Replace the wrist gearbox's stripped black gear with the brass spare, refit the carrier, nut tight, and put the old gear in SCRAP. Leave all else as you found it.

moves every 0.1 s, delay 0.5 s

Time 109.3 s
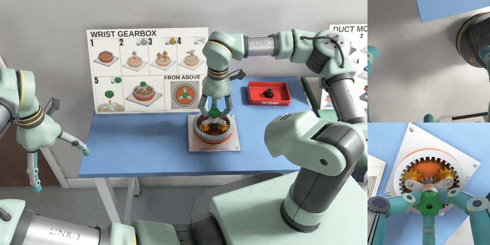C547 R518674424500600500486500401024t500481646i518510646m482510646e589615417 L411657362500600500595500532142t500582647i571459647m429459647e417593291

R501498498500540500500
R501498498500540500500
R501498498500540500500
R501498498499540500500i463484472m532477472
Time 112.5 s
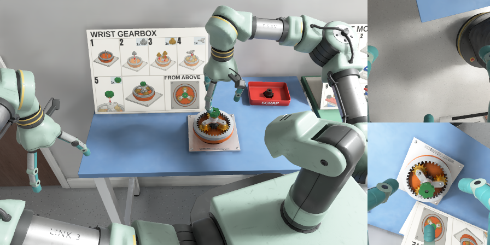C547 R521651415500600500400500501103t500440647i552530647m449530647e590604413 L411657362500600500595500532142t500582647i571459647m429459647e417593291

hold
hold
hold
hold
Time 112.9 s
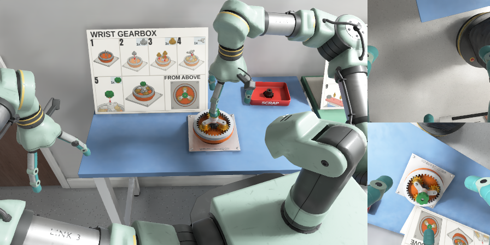C547 R523644405500600500400500501109t500437647i554531647m446531646e592601411 L411656362500600500595500532142t500582647i571459647m429459647e417593291

hold
hold
hold
hold
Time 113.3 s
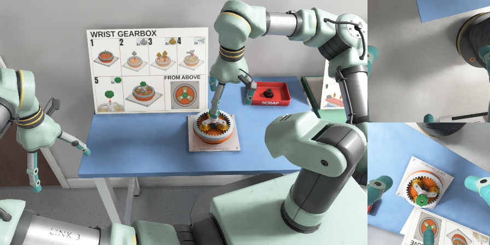C547 R523644404500600500400500501109t500437647i554531647m446531646e592600411 L411657362500600500595500532142t500582647i571459647m429459647e417593291

hold
hold
hold
hold
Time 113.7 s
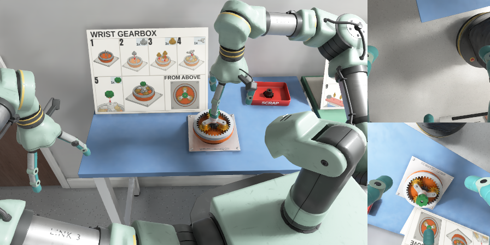C547 R523644404500600500400500501109t500437647i554531647m446531646e592600411 L411657362500600500595500532142t500582647i571459647m429459647e417593291

hold
hold
hold
hold
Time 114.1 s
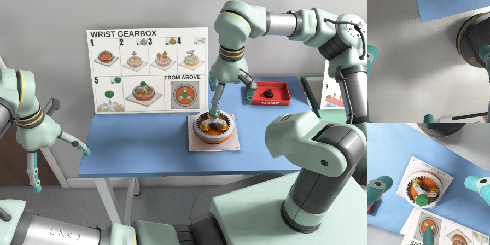C547 R523644404500600500400500501109t500437647i554531647m446531646e592600411 L411657362500600500595500532142t500582647i571459647m429459647e417593291

done
